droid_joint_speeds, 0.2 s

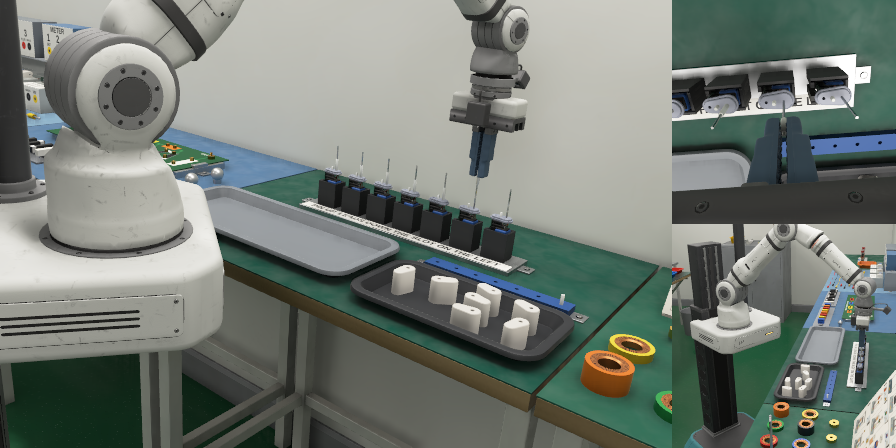R joints -21 41 88 0 51 -15, 620 214 949, -1 0 -100, 58 -81 0, 4. Torso joints 528. Base. Camera 97 -739 1212, 27 90 -33, 96 -26 7

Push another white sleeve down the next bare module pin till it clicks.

[0.00, 0.12, 0.04, 0.00, -0.16, 0.00, 1.00, 0.000, 0.000, 0.000, 0.00]
